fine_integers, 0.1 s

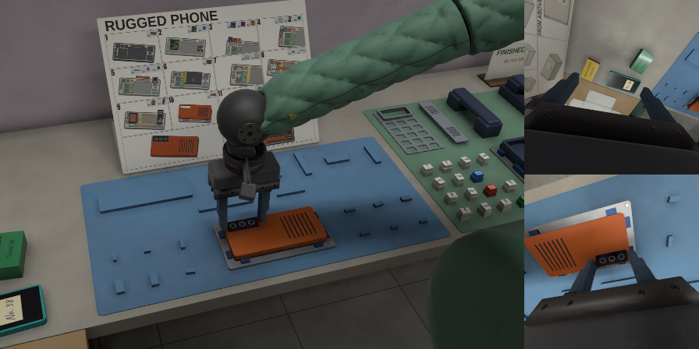R 685 -73 800, -1 0 -100, 17 99 0, 59. L 783 424 997, 0 0 -100, 0 -100 0, 110. Camera 34 266 1506, 67 -38 -64, -47 -88 4
68525,-7295,80036,-2707,-31244,-62,5930,78328,42395,99735,31415,7,-24,11000

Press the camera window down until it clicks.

68475,-7298,80057,-2711,-31255,-79,5930,78325,42388,99737,31416,8,-32,11000
